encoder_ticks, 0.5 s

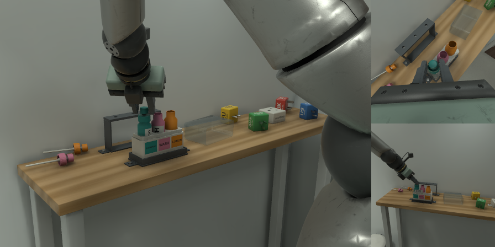R joints -41 37 -51 114 -13 11 61, 609 -98 128, 47 -47 -74, -71 -71 0, 26. Torso joints 521. Camera -118 373 343, 75 -61 -28, -63 -78 1
1583,2466,1468,3340,1902,2176,2742,26,521

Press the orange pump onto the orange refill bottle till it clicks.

1524,2443,1471,3348,2043,2185,2895,26,521
